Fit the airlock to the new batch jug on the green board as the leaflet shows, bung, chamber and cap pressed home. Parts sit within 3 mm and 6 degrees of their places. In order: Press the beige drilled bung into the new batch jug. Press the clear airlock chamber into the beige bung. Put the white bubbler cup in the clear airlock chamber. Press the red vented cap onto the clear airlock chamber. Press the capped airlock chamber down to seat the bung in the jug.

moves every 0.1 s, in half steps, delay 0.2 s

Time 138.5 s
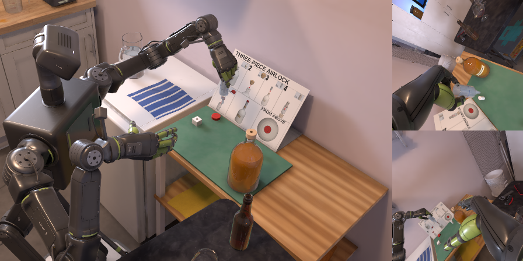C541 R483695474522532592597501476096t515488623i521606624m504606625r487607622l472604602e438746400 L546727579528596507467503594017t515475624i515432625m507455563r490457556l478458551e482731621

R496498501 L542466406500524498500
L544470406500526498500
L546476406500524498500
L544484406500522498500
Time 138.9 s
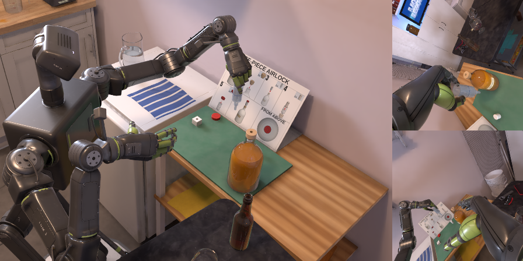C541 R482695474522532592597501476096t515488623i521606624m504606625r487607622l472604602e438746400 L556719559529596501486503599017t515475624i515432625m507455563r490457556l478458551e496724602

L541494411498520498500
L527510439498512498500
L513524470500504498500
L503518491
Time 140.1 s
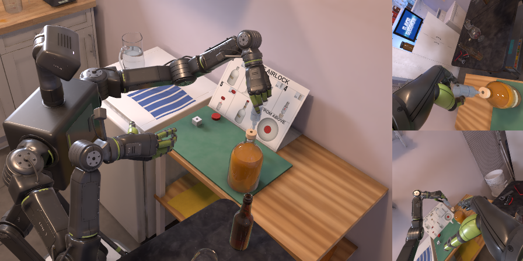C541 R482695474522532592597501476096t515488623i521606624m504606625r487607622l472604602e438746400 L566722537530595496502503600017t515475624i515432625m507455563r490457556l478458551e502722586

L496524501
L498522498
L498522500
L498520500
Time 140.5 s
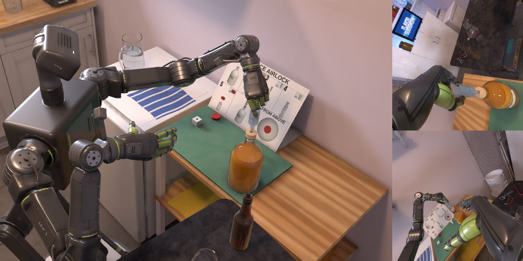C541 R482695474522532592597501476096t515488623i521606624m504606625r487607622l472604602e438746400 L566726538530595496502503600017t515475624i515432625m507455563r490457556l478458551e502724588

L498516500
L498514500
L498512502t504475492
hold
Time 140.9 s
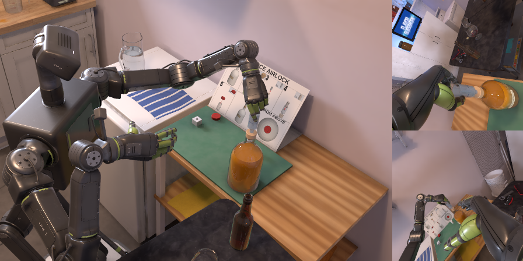C541 R482695474522532592597501476096t515488623i521606624m504606625r487607622l472604602e438746400 L566730537530595496503504600017t515475624i515432625m507455563r490457556l478458551e501727590

hold
L500506502
L498502502
hold
hold
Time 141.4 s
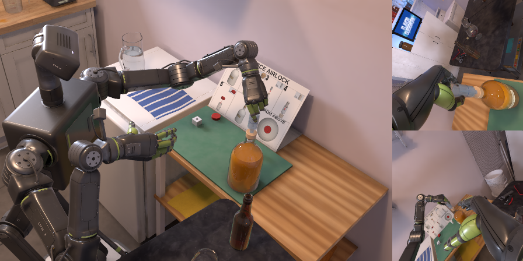C541 R482695474522532592597501476096t515488623i521606624m504606625r487607622l472604602e438746400 L566730537530595496502504600017t515475624i515432625m507455563r490457556l478458551e501727590

L496502503
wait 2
L498500500t504482495i503519494
L498498498t503487497i502514496
Lt503490498i501511497
L496498501t502493499i501508499
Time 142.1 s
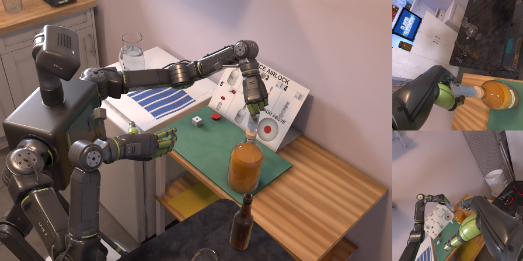C541 R482695474522532592597501476096t515488623i521606624m504606625r487607622l472604602e438746400 L566730537530595496502504600017t515475624i515432625m507455563r490457556l478458551e501727589

L496496501t502494499i501506499r500500501
L496494501t502495499i501505499m500501502l501500501
L498494500t502496499i501504499m500501503r500501503l501501502
L496492501t501497499i500504499m500501504r500501503l501501503
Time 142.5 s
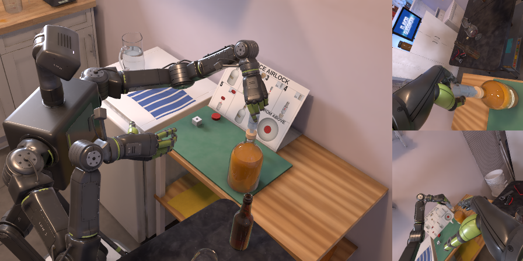C541 R482695474522532592597501476096t515488623i521606624m504606625r487607622l472604602e438746400 L566730537529595496503503600018t515476624i515431626m507455563r490457557l478458551e501727589

Lt500498500m500501504r500501504l500501503
Li500503500m500500504r500501503l500501503
Lr500501503
Lt500498500m500500502l501501502
Lm500500502
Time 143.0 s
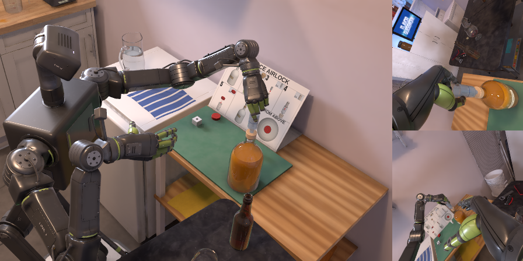C541 R482695474522532592597501476096t515488623i521606624m504606625r487607622l472604602e438746400 L566729537529596496503503600019t516477624i515430626m507456569r490459561l478460555e501727589

Lr500500501
Lr500500501l500500501
Lm500500501
Li500502499
L498498498t500499500i500501500
Lt500501500i500499500m500500499l500500499
Lt500503500i500497500r500500499
L496496501t500505500i500495500
L496478501t500515500i500484500m500500502r500500501l501500501
L499456506t499512500i500487500m500500503r500500502
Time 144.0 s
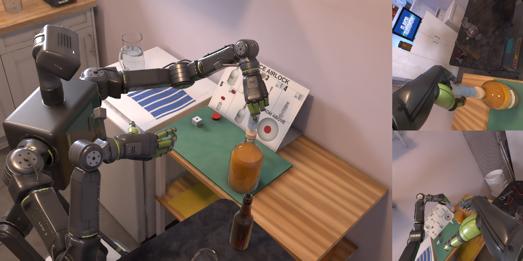C541 R482695474522532592597501476096t515488623i521606624m504606625r487607622l472604602e438746400 L566729537530595496502503600023t516480625i515427626m507457570r490459563l478461557e501727589

L505444532500496500500i500491499
L512444563502490500500m499500502r500500502l500500502
L518464588502484498500
L520488602502482498500
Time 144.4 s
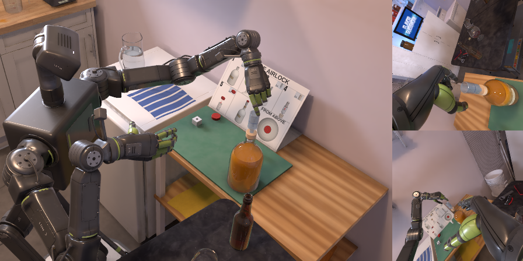C541 R482695474522532592597501476096t515488623i521606624m504606625r487607622l472604602e438746400 L567719544530596497499503600041t515491625i515415625m507457573r490459565l479461558e501719589

L523512606502482498500
L524528602502482498500
L521548594502482498500
L517560584502482498500
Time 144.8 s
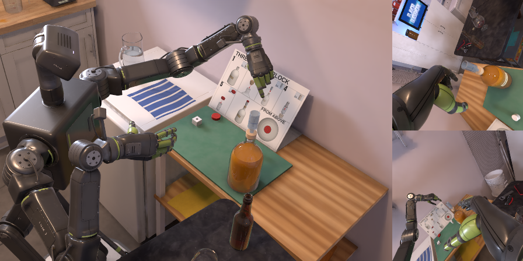C541 R482695474522532592597501476096t515488623i521606624m504606625r487607622l472604602e438746400 L573721566531595502486502599041t515492625i515415625m506457574r490459566l479461559e498718596

L515576571504482497500
L511588557504480497500e475550544
L506596542502482498500e468556543
L505600530502482498500e467556537
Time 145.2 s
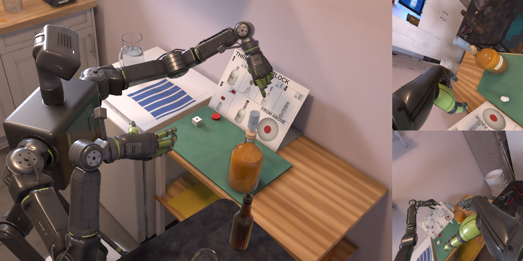C541 R482695474522532592597501476096t515488623i521606624m504606625r487607622l472604602e438746400 L577737583531595508472501596041t515492625i515415625m506457574r490459566l479461559e494727606

L503606518502482498500
L499608508502482498500
L498608500502482498500
L497606494502482498500
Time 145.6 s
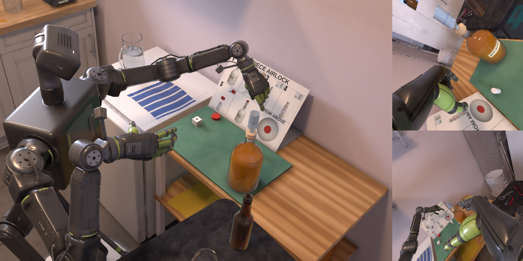C541 R482695474522532592597501476096t515488623i521606624m504606625r487607622l472604602e438746400 L578760588531594514460500591041t515492625i515415625m506457574r490459566l479461559e486739614

L496606490502482498500
L494600489502484498500
L495580491500490498500
L497554494
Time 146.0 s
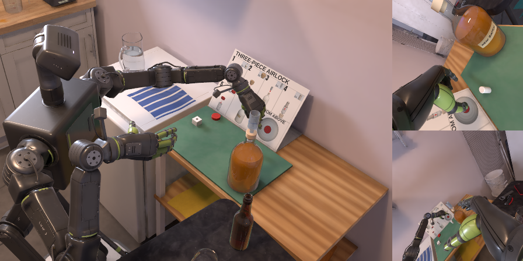C541 R482695474522532592597501476096t515488623i521606624m504606625r487607622l472604602e438746400 L578781587531593518449500586041t515492625i515415625m506457574r490459566l479461559e482747616

L498528498
hold
hold
hold
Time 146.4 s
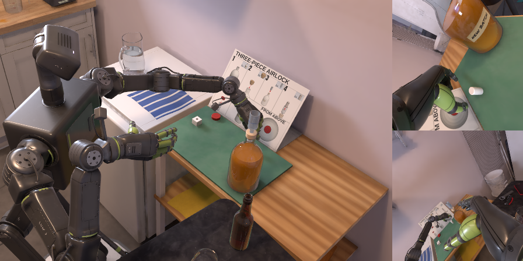C541 R482695474522532592597501476096t515488623i521606624m504606625r487607622l472604602e438746400 L578792586531593519447500585041t515492625i515415625m506457574r490459566l479461559e480752616

hold
L496510499t500489500i500512500
L494526499i500513500
L494536499t500489500i500512500
L496536499t501497499i501504499
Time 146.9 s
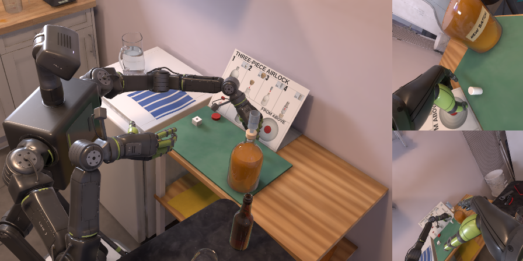C541 R482695474522532592597501476096t515488623i521606624m504606625r487607622l472604602e438746400 L577795586531593519447500585030t515484625i515423625m506457574r490459566l479461559e479753616

L497534496t501486497i501514497m500500498r500500498l500500498
L497528496t500500499i500502500m500500501r500501500l501500500
L496514499t501490498i501512498m500500499r500500499l500500499
L496502501t499504502i499494502m500500502r500500501l500500501
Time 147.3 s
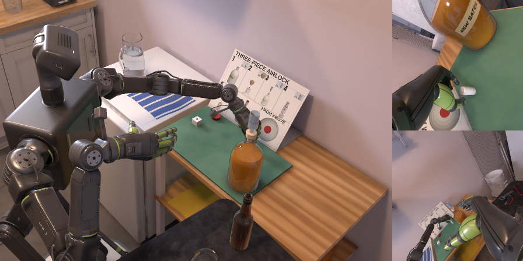C541 R482695474522532592597501476096t515488623i521606624m504606625r487607622l472604602e438746400 L577802586531593519447500585013t515474623i516434624m506457573r490459565l479461558e478756614

Lt500503501r500500501l500500501
hold
hold
L498498498t500495500i500506500
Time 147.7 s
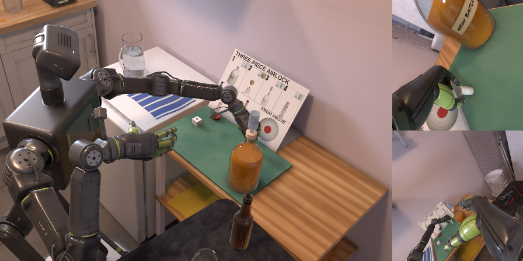C541 R482695474522532592597501476096t515488623i521606624m504606625r487607622l472604602e438746400 L577803586531593519447500585020t515478624i515429626m506457575r490460566l479461559e478756614

hold
Li500507499
L498498498t500496500i500507499
Lt500496500i500506500
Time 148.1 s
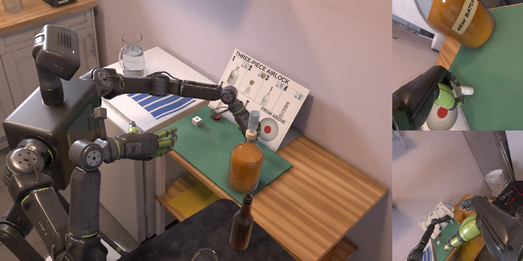C541 R482695474522532592597501476096t515488623i521606624m504606625r487607622l472604602e438746400 L577803586531593519447500585014t515474624i515433626m506457575r490460566l479461560e478756614

Lt500499500i500502500
Lt500497499i500503499m500500499r500500499l500500499
Lt501494498i501506497m500500497r500500497l501500497
Li501505498
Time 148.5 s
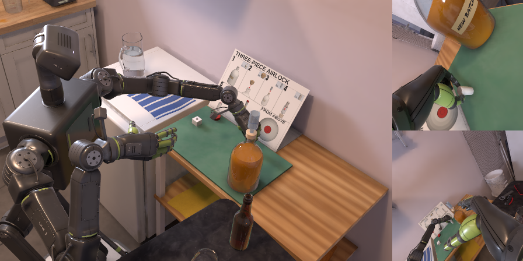C541 R482695474522532592597501476096t515488623i521606624m504606625r487607622l472604602e438746400 L577803586531593519447500585011t515473624i515437626m506457575r490460566l479461559e478756614

L498494498t501492498i501506498m500500497r500500497
L496484499i501506499m500500497r500500497l500500497e503488506
L496470499m500500497
L498460500t500493499m500500497r500500497
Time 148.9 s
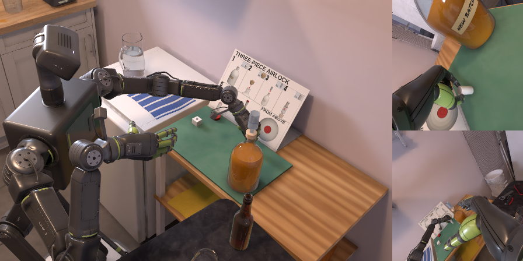C541 R482695474522532592597501476096t515488623i521606624m504606625r487607622l472604602e438746400 L577803586531593519447500585010t515472624i516437625m506457571r490460563l479461557e478756614

L498454498m500500497r500499497l500499498
L498458498
L498464498m500500497
L496480499
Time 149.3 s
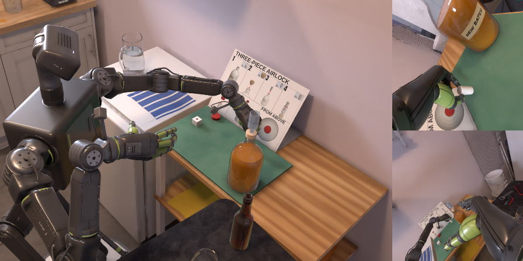C541 R482695474522532592597501476096t515488623i521606624m504606625r487607622l472604602e438746400 L577794586531593519447500585010t515471624i516437625m506456567r490459559l479460553e479752616

Lm500499498r500499499l500499499
L498496498
hold
hold
hold
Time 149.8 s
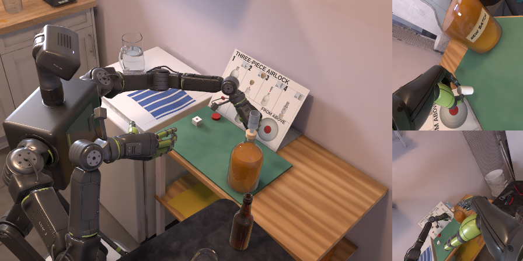C541 R482695474522532592597501476096t515488623i521606624m504606625r487607622l472604602e438746400 L577792586531593519447500585010t515471624i516437625m506456565r490458558l478459552e479751617

L496476499
L495452497502502500500
L495420491502506500500
L494402485500508500500
L493390479500510500500
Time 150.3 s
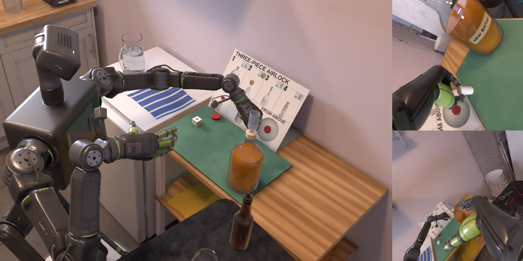C541 R482695474522532592597501476096t515488623i521606624m504606625r487607622l472604602e438746400 L577785586531593519448499585010t515471624i516437625m506456565r490458558l478459552e480748617

L490388475500510502500
L489388467500510502500
L488390463500510500500
L487394457502510500500
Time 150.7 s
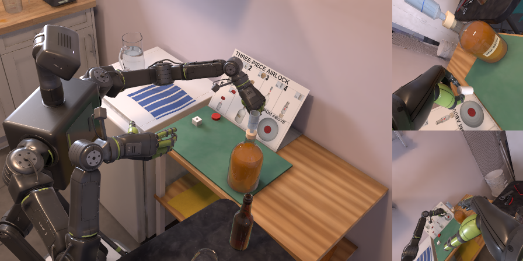C541 R482695474522532592597501476096t515488623i521606624m504606625r487607622l472604602e438746400 L576762581532593517454500589010t515471624i516437625m506456565r490458558l478459552e485741614

L487396453502510502500
L486398448500510502500
L485400444500510500500
L482406438500510500500
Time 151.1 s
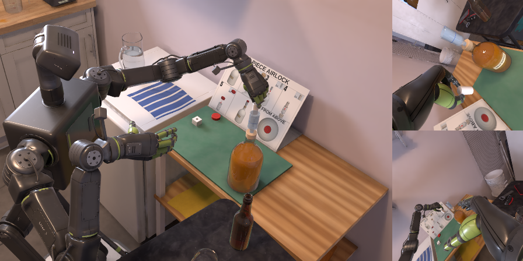C541 R482695474522532592597501476096t515488623i521606624m504606625r487607622l472604602e438746400 L574740572532593515461499592010t515471624i516437625m506456565r490458558l478459552e493732607

L479410432500510500500
L478414424500510500500
L479422418502510500500
L478436412502510500500e517452443
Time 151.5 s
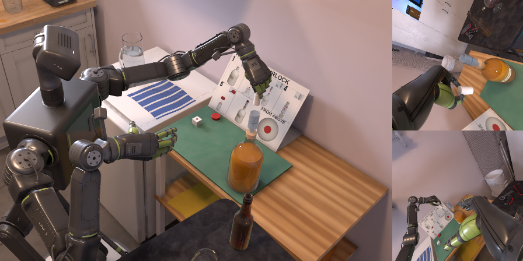C541 R482695474522532592597501476096t515488623i521606624m504606625r487607622l472604602e438746400 L571720558533594512468499595010t515471624i516437625m506456565r490458558l478459552e499721596

L476454413500510500500e514460449
L482488438e509492468
L489518467e505516491
L494520489
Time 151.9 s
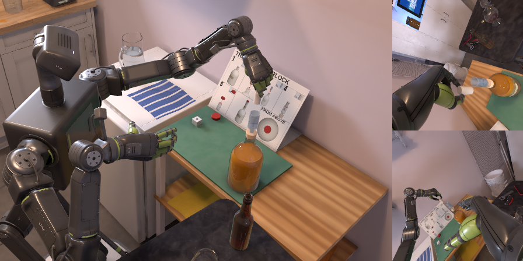C541 R482695474522532592597501476096t515488623i521606624m504606625r487607622l472604602e438746400 L566709540534593511475498597010t515471624i516437625m506456565r490458558l478459552e502714586

hold
hold
hold
hold
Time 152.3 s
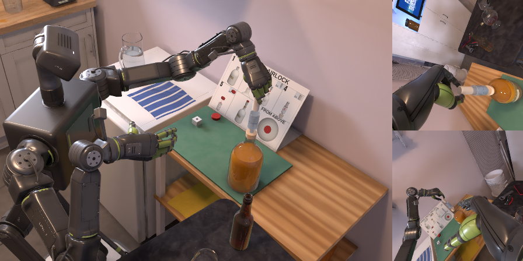C541 R482695474522532592597501476096t515488623i521606624m504606625r487607622l472604602e438746400 L566712537534593511475498597010t515471624i516437625m506456565r490458558l478459552e502716587

L498508500t502493498r499499500
L500520500
L500528500
L498528500
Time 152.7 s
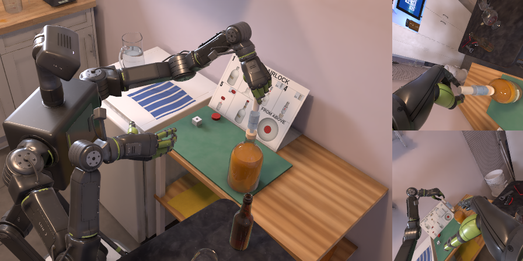C541 R482695474522532592597501476096t515488623i521606624m504606625r487607622l472604602e438746400 L566713537534593511475498597010t516471624i516437625m506456565r490458558l478459552e502718587

L496528501
L496528501
L496528501
L498522498
